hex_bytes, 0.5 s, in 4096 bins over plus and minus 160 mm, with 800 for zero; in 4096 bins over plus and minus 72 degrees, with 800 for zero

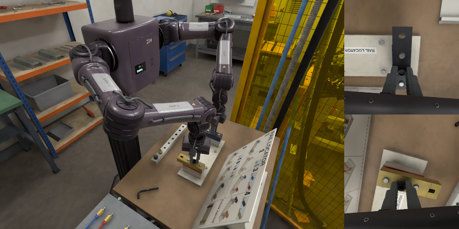R 97 667 539, 0 100 1, -98 0 20, 15. L 215 668 731, 0 100 0, 59 1 81, 15. Base. Camera 772, 0 61 79, 100 0 0

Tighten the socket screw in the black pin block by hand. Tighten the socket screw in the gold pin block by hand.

7F28017F8806806E92FFF7F67FD8047F7807E8CFF1800800800
